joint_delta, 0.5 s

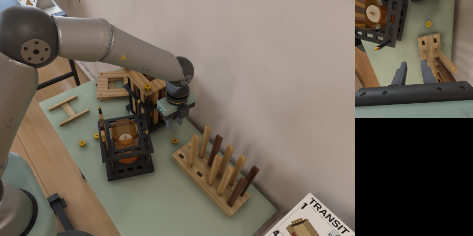R joints -2 31 -7 98 5 52 85, 571 -38 288, 0 0 -100, 100 -5 0, 30. Torso joints 592. Base. Camera 214 -436 985, 42 46 -78, 78 -62 6

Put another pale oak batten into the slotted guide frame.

R567586512377499530386500 B500500500
